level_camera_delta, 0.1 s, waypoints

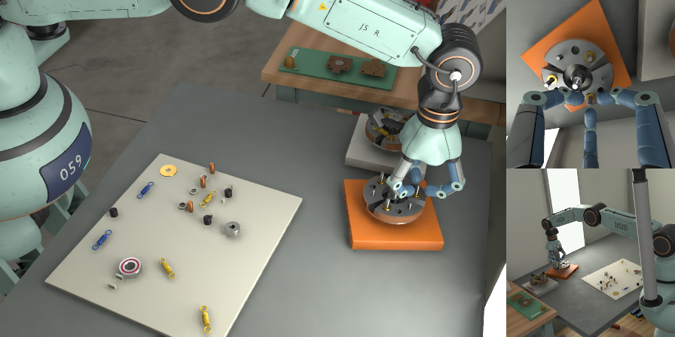R 272 649 667, 0 100 0, 88 0 48, 21, tips 0 -19 132, 16 9 133, -16 9 132. Base. Camera 717, 0 67 74, 100 0 0

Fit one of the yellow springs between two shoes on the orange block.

R450470490500500501502t500499500i501501500m499501500 B500500500
